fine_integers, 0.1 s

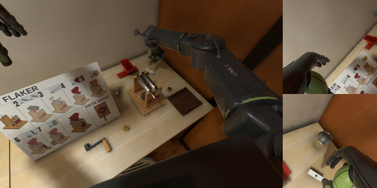R 664 -270 889, -12 17 -98, 56 -80 -21, 32, tips 15 23 124, 23 70 125, 6 70 125, -10 40 66, -21 39 60. L 425 186 1250, 0 0 -100, -100 0 0, 96, tips 15 12 123, 21 -106 124, 4 -106 125, -13 -107 122, -28 -104 102. Base. Head -17 55. Camera 94 -21 1417, 55 -17 -82, -29 -96 0
66423,-27003,88941,-28019,-8788,935,3224,1481,2296,12447,2343,7002,12513,629,7037,12484,-967,4007,6586,-2145,3919,6004,42506,18553,125014,22183,-22201,-13,9600,1505,1197,12309,2110,-10565,12424,398,-10619,12530,-1255,-10692,12154,-2815,-10436,10222,0,0,0,-2969,9588

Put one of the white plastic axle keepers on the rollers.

66440,-26930,88054,-28041,-8764,886,3200,1539,2322,12366,2346,7013,12514,627,7041,12480,-969,4008,6566,-2063,3922,5984,42505,18593,125008,22178,-22200,-15,9600,1503,1197,12309,2112,-10564,12424,398,-10618,12530,-1256,-10692,12154,-2816,-10435,10223,19,26,2,-2962,9587
